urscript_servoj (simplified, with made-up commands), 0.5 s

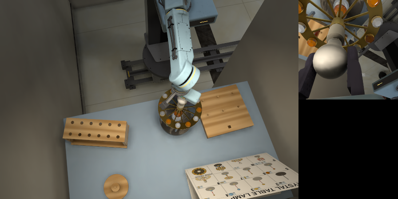R joints 25 50 23 52 -48 97 -173, 688 -178 1082, -1 0 -100, -68 -73 1, 43. Torso joints 546. Base. Camera 996 -347 1947, -35 6 -94, 21 98 -2
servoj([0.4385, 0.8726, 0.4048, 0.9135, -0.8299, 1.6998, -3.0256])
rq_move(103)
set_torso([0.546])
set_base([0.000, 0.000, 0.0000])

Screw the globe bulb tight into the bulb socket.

servoj([0.4228, 0.8398, 0.3673, 0.9712, -0.7719, 1.6516, -2.5110])
rq_move(116)
